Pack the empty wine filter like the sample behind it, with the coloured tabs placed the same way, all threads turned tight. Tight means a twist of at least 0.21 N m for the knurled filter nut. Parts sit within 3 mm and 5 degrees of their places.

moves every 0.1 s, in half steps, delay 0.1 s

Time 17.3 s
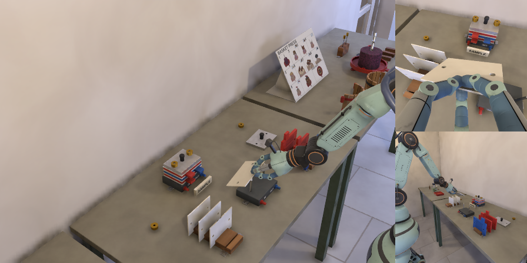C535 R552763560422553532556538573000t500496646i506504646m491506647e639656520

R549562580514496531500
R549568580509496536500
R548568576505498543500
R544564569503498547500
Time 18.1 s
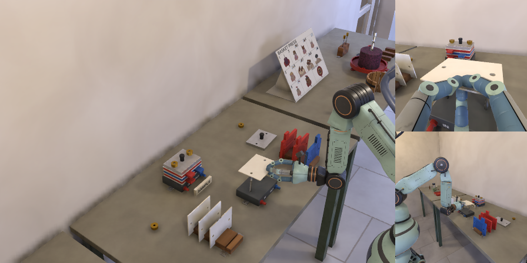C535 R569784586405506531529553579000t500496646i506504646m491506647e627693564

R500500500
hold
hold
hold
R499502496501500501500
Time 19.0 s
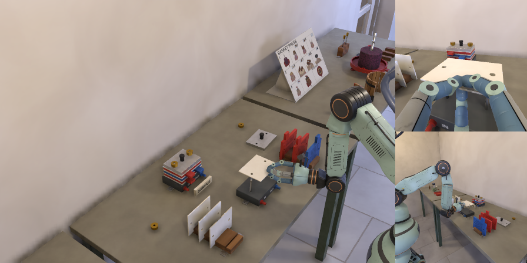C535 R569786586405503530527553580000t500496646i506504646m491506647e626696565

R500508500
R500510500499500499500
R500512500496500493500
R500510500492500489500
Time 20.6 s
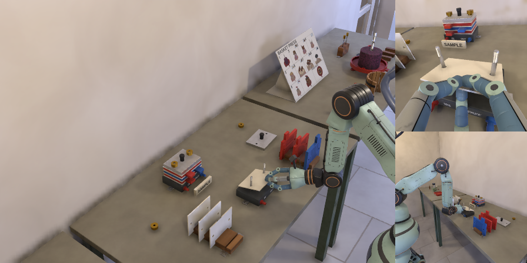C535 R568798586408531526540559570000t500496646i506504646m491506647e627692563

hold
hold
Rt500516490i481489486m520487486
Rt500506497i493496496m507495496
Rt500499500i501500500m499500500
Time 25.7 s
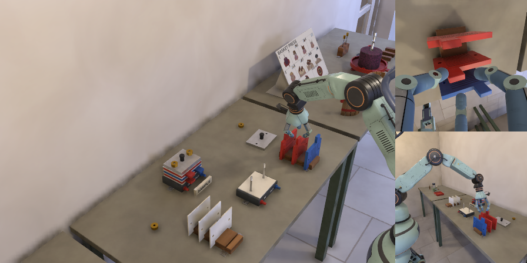C535 R606779639521594526593472524042t500471647i526515646m475514647e633680556

R500530500t500505500i496498500m505497500
R500518500t500505500i496498500m505497500
Rt500505500i496498500m505497500
R500502500t500505500i496498500m505497500
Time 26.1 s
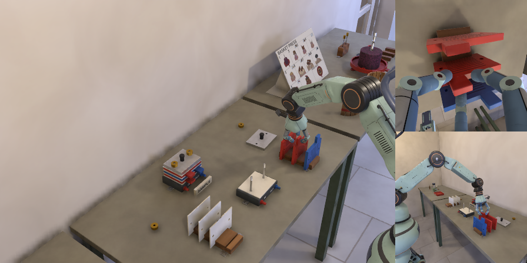C535 R606786639521594526593473524030t500478647i521512646m481511647e631683558

Rt500505500i496497500m505497500
Rt500505500i496497500m505497500
Rt500505500i496497500m505497500
Rt500505500i500501500m501500500
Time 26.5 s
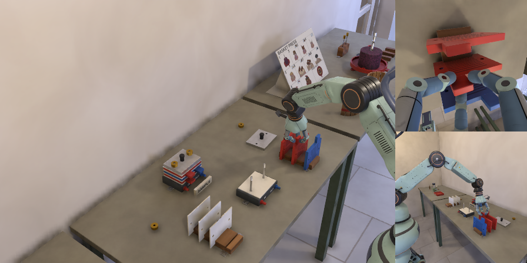C535 R606786639521594526593473524019t500484647i518510647m485508647e631683558

Rt500505498i493497497m508495496
Rt500515492i479489488m522487486
Rt500523485i468482477m532481474
Rt500525483i470486477m535479469
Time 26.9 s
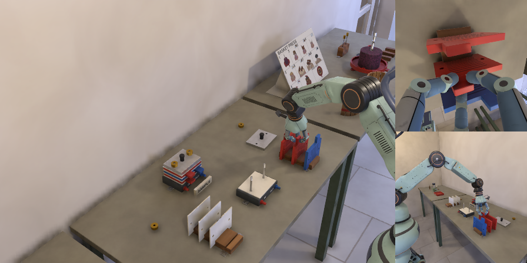C535 R606786639521594526593473524009t500489645i511503643m487509647e631683558

Rt500522485i479495486m534476468
Ri480498488m532476471
hold
Ri480499488m531475471
hold
Rt499521485i479501489m531474470
R500496500
R500480500t499521485i479502489m531473469
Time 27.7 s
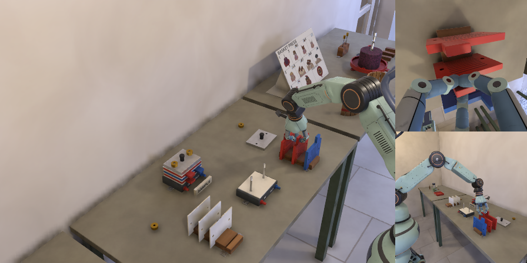C535 R606786639521594526593472524005t500491644i507499641m488510647e631683558

R499460499
R499434496i480503490m531472469
R496412493504498501500t499519487i483506493m528472472
R491396479508496506500t499521486i480505491m531471468
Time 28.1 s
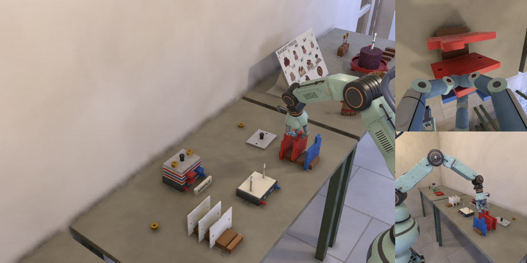C535 R605778639521594526593473524005t500491644i507499641m487510647e633679556

R484392463511494509500t499521485i480506491m531471467
R476406449517496523500t499521486i480507492m531470467
R470428440518498539500t499521485i481508492
R470454434519500548500
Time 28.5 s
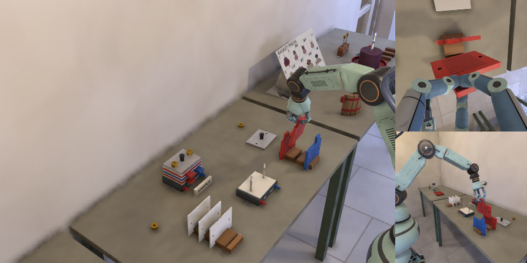C535 R601756632511593536595479525005t500491644i507499641m487509647e639666542

R470478434517502553500t499521485i481509493m531470466
R466496436516506554500t499521486i482510494m531469466
R466506436516508554500
R466516436516510551500t499521486i483511494m532470465
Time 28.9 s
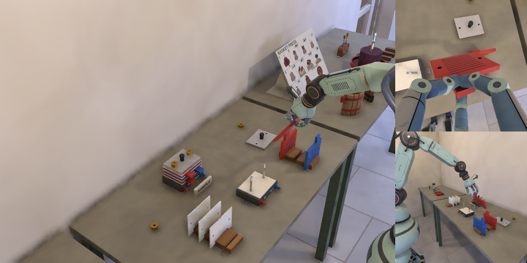C535 R592750617474583550596518521005t500491644i506501642m485508647e652653522

R465524434516512548500i478490481m536481471
R462532434515512547500
R462534434516512543500
R462538437516512537500
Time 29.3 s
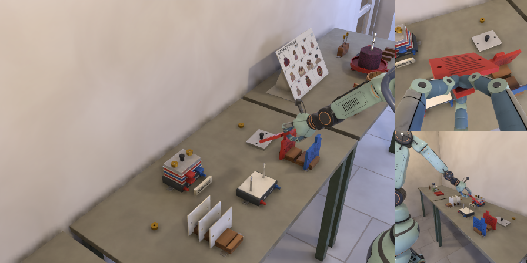C535 R586754605454565560588545517005t500491644i506499641m487510647e653651518

R464542440518512533500t500520486i478493483m530475472
R466546441518510527500i477493483m529474473
R466550441522508523500
R466552444527506519500i477494483
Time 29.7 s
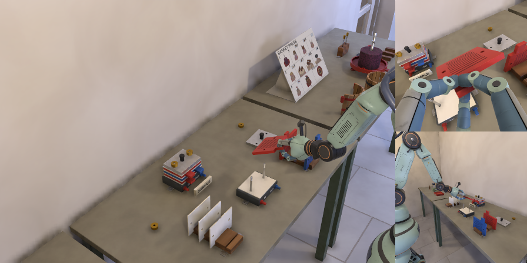C535 R578762591447545572576563517005t500491644i507498640m490512646e641656522

R466556444532506516500m528474473
R469558447538504513500
R471556453539504512500m528473473
R478546466535504511500i476495483
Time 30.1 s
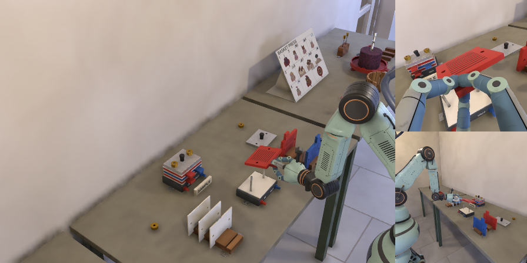C535 R571774579446521582569566529005t500491644i507498640m490511646e613674526

R488534476528502509500
R495516489515500505500
R499504496m528473473
R500498500501500501500
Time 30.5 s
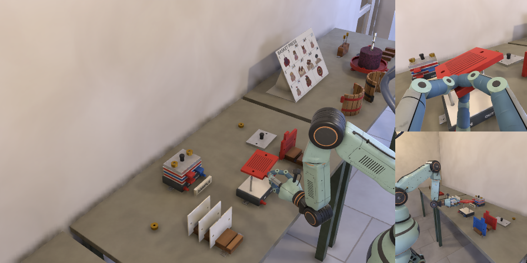C535 R568781574447502585566563541005t500491644i507498640m490511646e597693525

Rm527472473
R499500501
R499504501497500506500i476496482
R499510501493500510500
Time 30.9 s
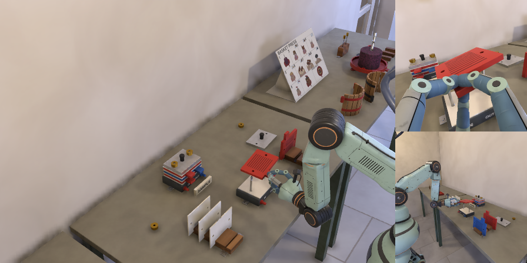C535 R568781574447501585566563541005t500491644i507497640m490511646e596693525

R497512503490502513500
R497514503488502514500m527472473
R496514501487500512500
R497512503490500510500i476497483
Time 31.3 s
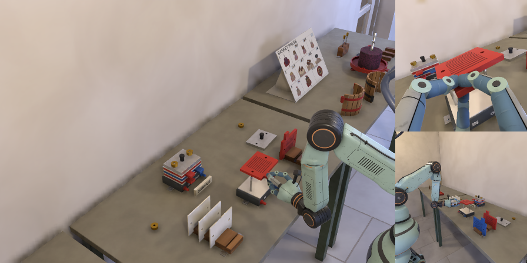C535 R567783574447502585560572535005t500491644i507497640m490511646e596695525

hold
R500502500499500501500m527471473
hold
hold
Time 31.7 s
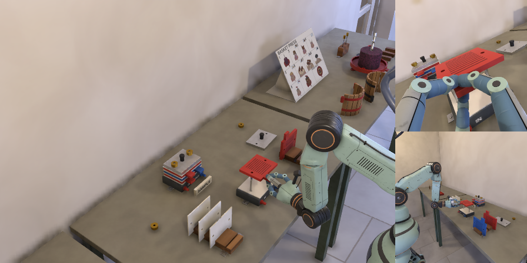C535 R567785574447504585557576532005t500491644i507498640m489510646e595695526

R500500500503500497500t500522484i478494483m528472472
R500500500503498494500
R501500499503498494500t500522485
R501500499503498497500
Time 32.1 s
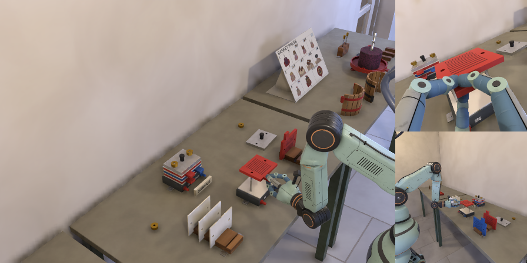C535 R567785574447505584559574533005t500491644i507497640m489510646e596695526

R500504500
R500506500
R500510500
R500514500
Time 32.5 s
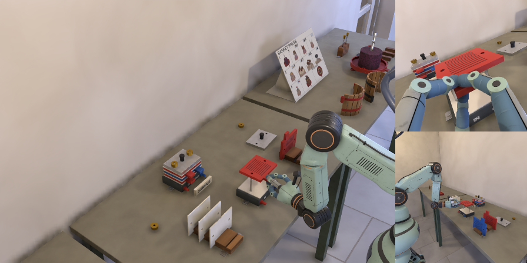C535 R567786574446504584559573534005t500491644i507497640m489510646e595696526

R500520500
R500522500m527471473
R500514500
hold
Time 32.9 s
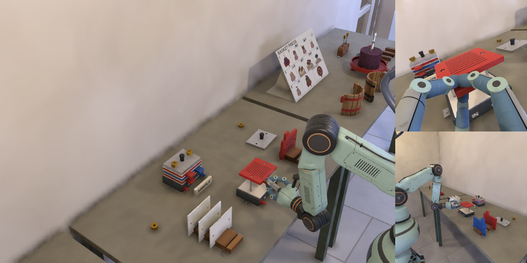C535 R567790574446504584559573534005t500491644i507497640m489510646e593701527

hold
R500514500500500497500
R500530500499500493500
R500544500496500490500
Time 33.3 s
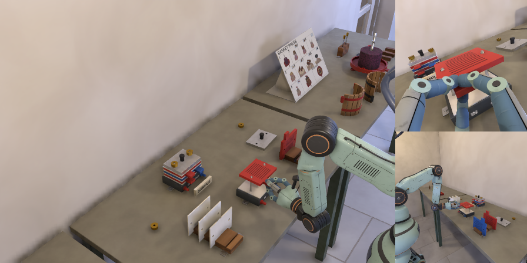C535 R567792574446505584560573534005t500491644i507497640m489510646e592702527

R500548500495500489500
R500540500492500486500
R500526500488500484500
R500514500482500478500
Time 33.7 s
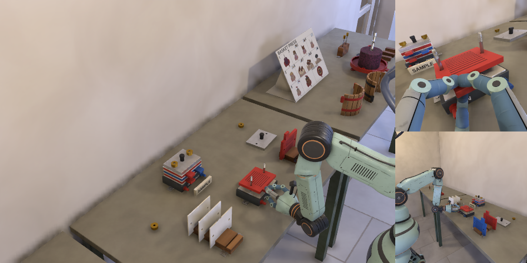C535 R567801574447513584566569531005t500491644i507497640m488509647e591706528

R500510500481500474500
R500506500481498477500t500521486i478494484m530474472
R500504500483500483500m531474471
R500502500490500490500
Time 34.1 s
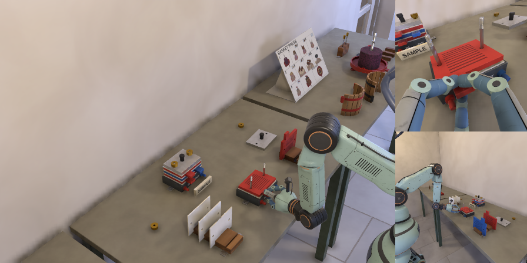C535 R567804574451532581576560523005t500491644i506498640m487509648e595697528

Rm532474469
Rm530471469
hold
Rt500516490i484494489m528479477
Rt500506497i494498497m509491495
Rt500499500i501501500m499501500
Rt500497500i502502500m497502500
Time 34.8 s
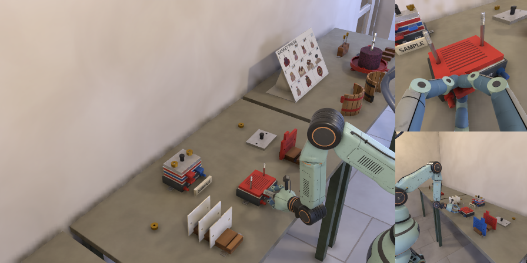C535 R567805574452537580579558521006t500491644i506498640m486510649e597694527

R500500500t500497500i502501500m497502499
hold
Rt500499500i501501500m498501499
Rt500496501i504505503m498500499
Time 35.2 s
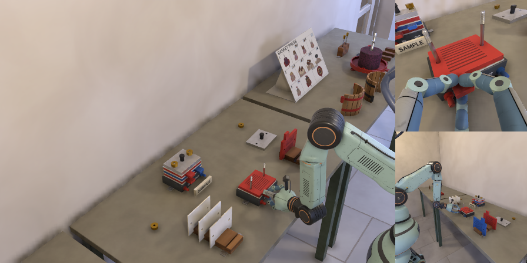C535 R567805574452537579579558520013t500487644i509500640m482512648e597694527

Rt500495502i506507505m500499499
R504500493t500495502i506507505
R509498486i505506504
R513498476i503505503
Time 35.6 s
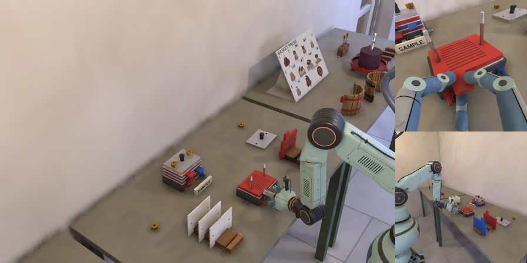C535 R568805573452538579579558520022t500482646i516507646m482511647e596694527

R518498469i501503501
R516498471i500501499
R512498478i499500499
R507498490t500499500
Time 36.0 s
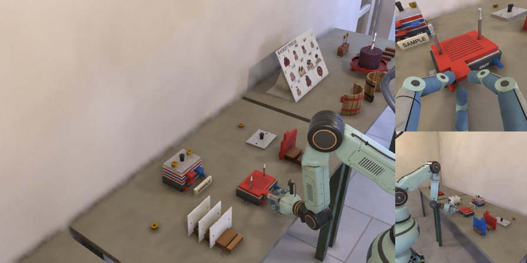C535 R571804567452537579579558520023t500481646i517509646m482511647e595694523

R503500497i501500500
Rm501499500
Ri501501501
R499498499t500493501i506504501m495502500
R489490494492500500500t500490500i508505500m492504499
R479480487479498498500t500492500i507504500m493504500
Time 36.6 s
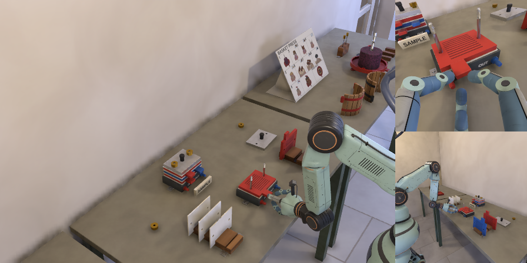C535 R571804567452537579579558520027t500479647i518510647m482511647e595693522

R462466475466494497500
R450460468458490496500m498501500
R440456461455486496500
R437458461456482495500
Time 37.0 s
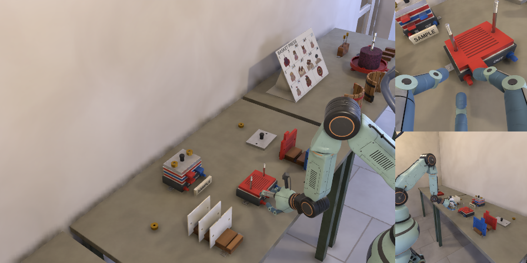C535 R562797560450558564580560508042t500471647i525514647m475515647e611673518

R434462461458480491500
R434462461461476488500
R433464459462474487500
R433468459464472485500
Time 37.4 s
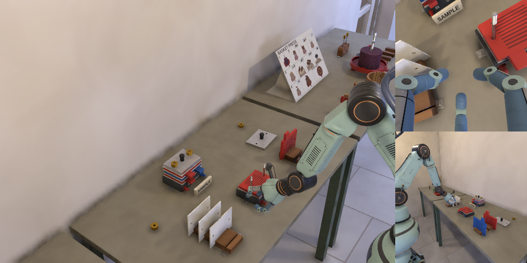C535 R548790551447577536583556503042t500471647i525514647m475515647e622664517

R431470460466470482500
R433472462469468480500
R430474459471464478500
R430478459472462477500
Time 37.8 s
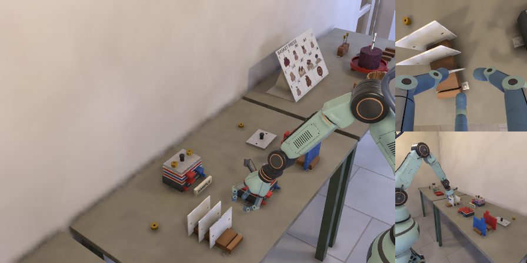C535 R535785542453588508588546509042t500471647i525514647m475515647e621665518

R436486462474462475500
R441494465478464477500
R457500475482470481500
R475504485489480486500
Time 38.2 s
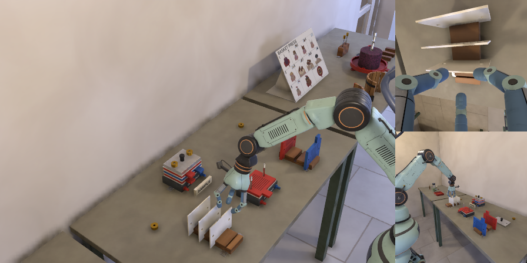C535 R522781533471594480591533526043t500471647i525514647m475515647e610675521

R490504493494490494500
hold
hold
R501502501500500500500
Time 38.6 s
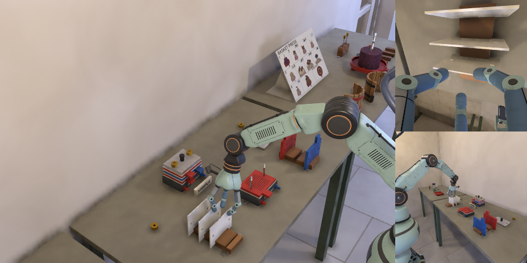C535 R519782531480594473590529533043t500471647i525514647m475515647e604681523

R499504501t500505500i496498500m504498500
R499520501
R499536501t500505500i496498500m504498500
R499540501t500505500i496497500m504498500
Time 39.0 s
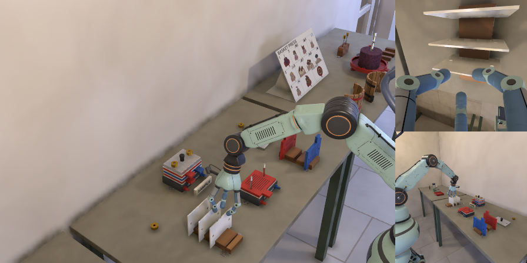C535 R519784531480594473590529533036t500474647i523513647m477513647e604682523

R499534501t500505500i496497500m504497500
R500524500t500505500i495497500m504497500
R500516500t500505500i495498500m504497500
Rt500505500i495498500m504498500
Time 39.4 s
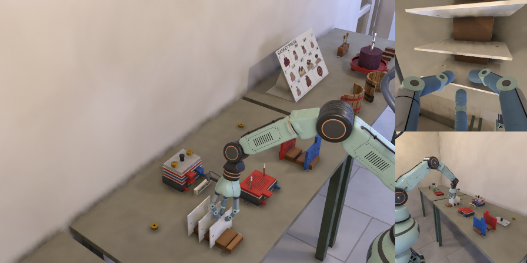C535 R518791531480594473590529533025t500480647i518510647m481510647e601686524

Rt500505500i495497500m505498500
Rt500505500i495497500m505498500
Rt500505500i495497500m505497500
Rt500505500i495497500m505497500
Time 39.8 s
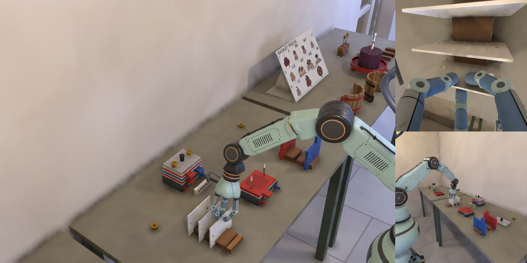C535 R518792531480594473590529533011t500487647i512507647m487508647e601686524

Rt500505500i495497500m505497500
Rt500501500i495497500m501499500
Rt500504498i495497497m506496497
Rt500511493i486492490m516490489
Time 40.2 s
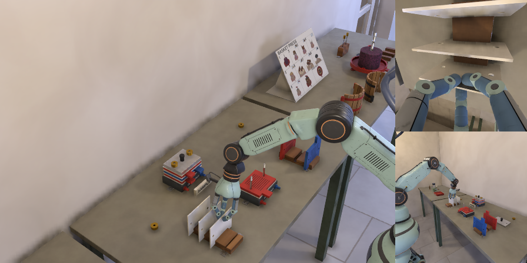C535 R518792531480594473590529533004t500491647i508504648m489506648e601686524

Rt500519488i478488482m525486481
Rt500520487i476488481m527484479
Rt500519488i476487480m526485480
R500496500i476487481
